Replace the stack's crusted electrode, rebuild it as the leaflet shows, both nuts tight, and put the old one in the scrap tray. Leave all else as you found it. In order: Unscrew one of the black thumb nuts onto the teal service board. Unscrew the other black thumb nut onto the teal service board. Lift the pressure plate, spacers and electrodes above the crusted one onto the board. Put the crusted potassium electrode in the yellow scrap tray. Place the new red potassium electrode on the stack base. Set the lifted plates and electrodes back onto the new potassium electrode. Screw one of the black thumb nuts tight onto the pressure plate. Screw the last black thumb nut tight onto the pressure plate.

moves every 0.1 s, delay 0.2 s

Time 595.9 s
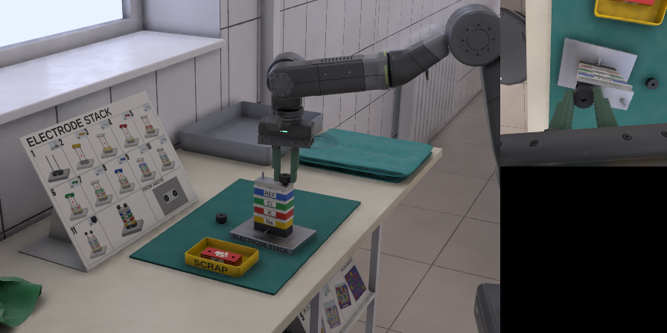C521 R516647621500600500406500535025e600563591

R501499500500555500500
R501499500500555500500
R501499500500556500500
R501499500500556500500
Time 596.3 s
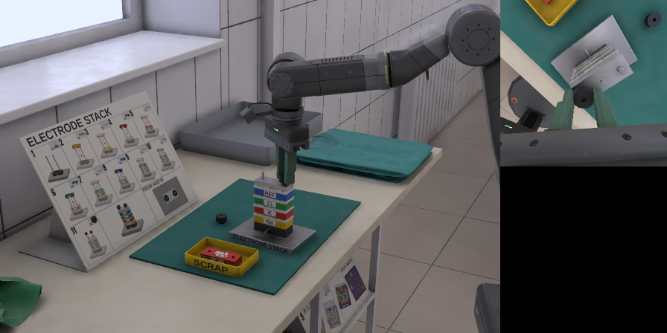C521 R516647621500600500455500589025e600563591

R500499500500556500500
R500499500500556500500
R501499500500556500500
R501499500500556500500
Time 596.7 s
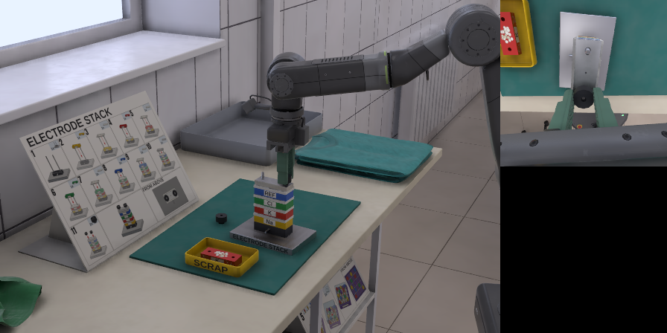C521 R516647621500600500547500588025e600563591

R501499500500555500500
R501499501500555500500
R501499501500556500500
R501499501500556500500
